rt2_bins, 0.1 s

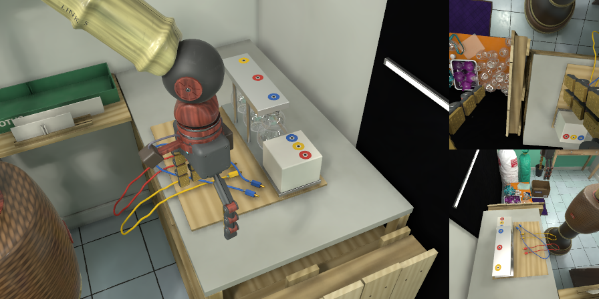R 438 -308 1203, 0 0 -100, 3 100 0, 132. Camera 240 -734 1773, 36 64 -68, 85 -53 -6

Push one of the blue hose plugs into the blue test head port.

0 137 137 120 128 127 121 77
